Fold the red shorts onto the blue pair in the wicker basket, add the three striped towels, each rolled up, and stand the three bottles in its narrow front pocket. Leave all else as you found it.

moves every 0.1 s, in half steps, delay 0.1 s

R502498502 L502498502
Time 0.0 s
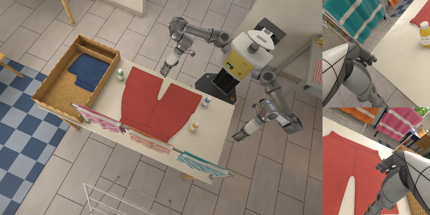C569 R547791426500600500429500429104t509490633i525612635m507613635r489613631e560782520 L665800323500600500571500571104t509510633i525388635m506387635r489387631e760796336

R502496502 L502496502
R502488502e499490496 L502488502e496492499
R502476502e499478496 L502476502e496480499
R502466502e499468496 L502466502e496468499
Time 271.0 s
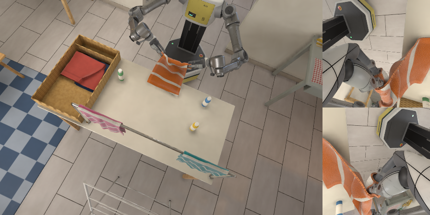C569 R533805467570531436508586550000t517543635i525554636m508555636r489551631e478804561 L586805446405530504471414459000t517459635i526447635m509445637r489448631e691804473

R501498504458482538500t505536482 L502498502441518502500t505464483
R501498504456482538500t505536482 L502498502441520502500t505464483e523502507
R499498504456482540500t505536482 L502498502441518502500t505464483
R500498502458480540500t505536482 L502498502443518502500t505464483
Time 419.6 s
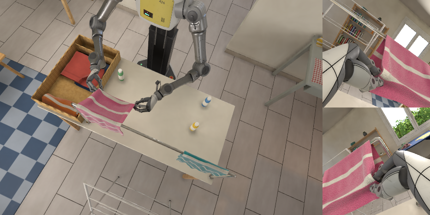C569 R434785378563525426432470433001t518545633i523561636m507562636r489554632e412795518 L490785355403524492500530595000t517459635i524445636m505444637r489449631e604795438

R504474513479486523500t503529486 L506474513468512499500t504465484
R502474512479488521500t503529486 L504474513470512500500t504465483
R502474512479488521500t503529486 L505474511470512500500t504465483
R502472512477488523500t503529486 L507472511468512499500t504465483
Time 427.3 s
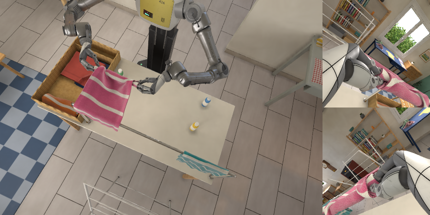C569 R438735389577523441440499420000t518546633i522562636m507561636r489554632e381759512 L494735366404524513514501599000t518455634i526445636m505447635r489449631e622759411

R499498504485498508500t503527487 L504498503483502506500t504469484
Rt503527487 Lt504469484m500511494
Rt503527487 Lt504469484
Rt503527487i499478491 Lt504469484
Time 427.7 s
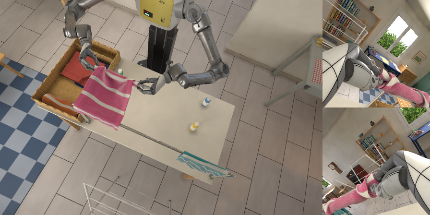C569 R438735389577522440441492420000t518547633i522562636m507561636r489554632e381760513 L494735366403522512514509599000t518455634i526445636m502449635r489451631e623760412

Rt503527487 Lt504469484m503509495
Rt503527487 Lt504469484
Rt503527486 Lt504469484
Rt503527486m499488494 Lt504469485
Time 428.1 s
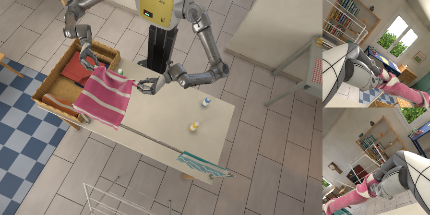C569 R438735389577522440440492420000t518547633i523562636m507562636r489554632e381760513 L494735366403522512514509599000t518455634i526445636m505449635r489449631e623760412

Rt503527486 Lt504469485
Rt503527486 Lt504469485 B494504500
Rt503527486 Lt504469485 B482511500
Rt503527486 L507496507500500500500t504469484 B469518500
Rt503527486 L516492512t504469484 B460523501
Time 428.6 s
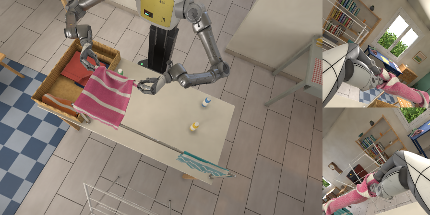C569 R441736392577522440440493420000t518547633i523562636m506562636r489554632e388760518 L497736369403523512515508599000t518455634i526445636m505448635r489449631e630760417

Rt503527486 Lt504469484 B456525501
Rt503527486 Lt504469484 B458524500
Rt503527486 Lt504469485 B466519500
Rt503527486 Lt504469485 B480511500
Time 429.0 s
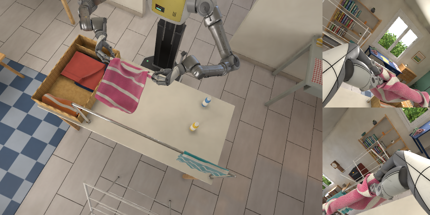C569 R462734407577522440441491420000t518547633i523562636m506562636r489554632e405760530 L518735384403522512514509599000t518455634i526445636m505448635r489449631e646759429

Rt503527486 Lt504469484 B493506500
Rt503527486 Lt504469484 B497512501
Rt503527486 Lt504469484 B494526502
Rt503527486 Lt504469485 B491540503
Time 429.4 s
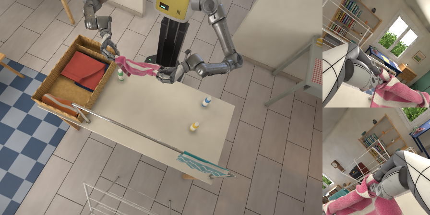C569 R464737406577522441441493420000t518547633i523562636m506562636r489554632e412760530 L520736383404523512514508599000t518455634i526445636m505448635r489449631e653759430

Rt503527486 Lt504469485 B488549504
Rt503527486 Lt504469484 B486553505
Rt503527486 Lt504469484 B487552504
Rt503527486 Lt504469484 B490544503
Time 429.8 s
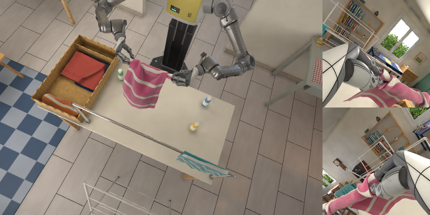C569 R493735403578523442442491419000t518547633i523562636m506562636r489554632e435760524 L549735380403522511513509599000t518455634i526445636m505449635r489449631e678759428

Rt503527486 Lt504469484 B492533503
Rt503527486 Lt504469485 B495519502
Rt503527486 Lt504469485
Rt503527486 Lt504469484
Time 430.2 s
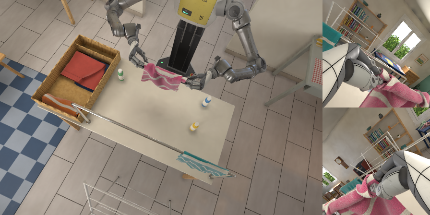C569 R505735399578522442442492419000t518546633i523562636m506562636r489554632e444760523 L562736378403522510512508599000t518455634i526445636m505448635r489449631e687760426

Rt503527486 Lt504469484
Rt503527486 Lt504469484
Rt503527486 Lt504469484
Rt503527486 Lt504469485
